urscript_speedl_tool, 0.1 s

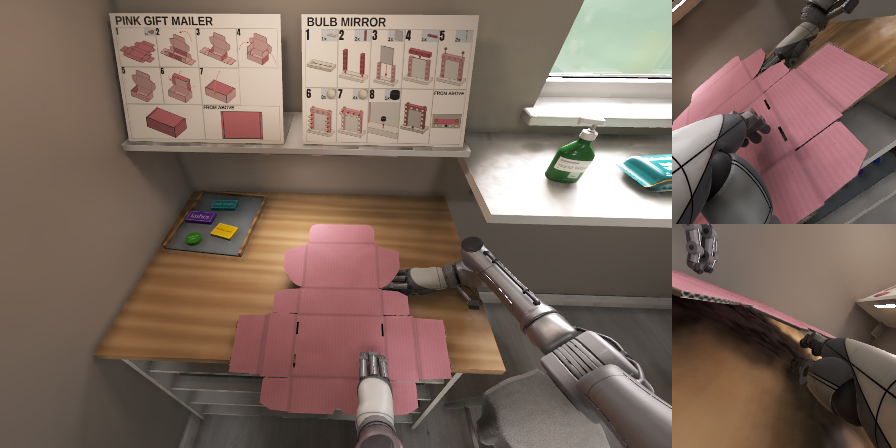R 187 768 458, -46 89 2, -89 -46 4, 39, tips 30 105 101, 29 155 104, 5 165 110, -19 157 105. L 86 729 175, 1 99 11, -4 11 -99, 104, tips 6 39 114, 25 -142 112, 7 -140 114, -11 -143 108. Base. Head 2 45. Camera 1491, 0 70 71, 100 0 0

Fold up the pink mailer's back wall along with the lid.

speedl(in_tool([0.000, 0.000, 0.000, 0.00, 0.00, 0.00]), a=5) # right
rq_move(160) # right
set_thumb([0.000, 0.000, 0.000]) # right
set_index([0.000, 0.000, 0.000]) # right
set_middle([0.003, -0.009, 0.015]) # right
set_ring([0.000, 0.000, 0.000]) # right
speedl(in_tool([-0.009, -0.079, 0.059, 0.14, -0.01, 0.00]), a=5) # left
rq_move(0) # left
set_thumb([0.000, 0.000, 0.000]) # left
set_index([0.000, 0.000, 0.000]) # left
set_middle([0.000, 0.000, 0.000]) # left
set_ring([0.000, 0.000, 0.000]) # left
set_base([0.000, 0.000, 0.00])
set_head([0.00, 0.00])
